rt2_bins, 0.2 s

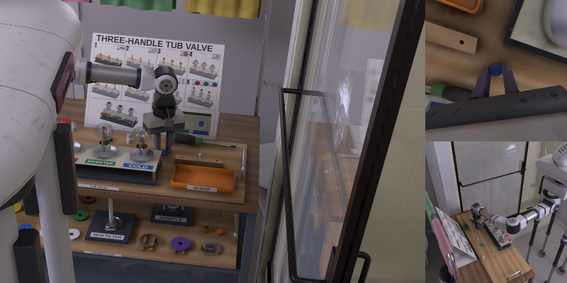R 665 -354 870, -1 1 -100, -37 93 1, 23. Base. Camera -644 -339 1700, 85 -10 -52, -8 -99 7

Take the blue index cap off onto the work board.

0 128 128 128 128 127 128 167 128 128 128
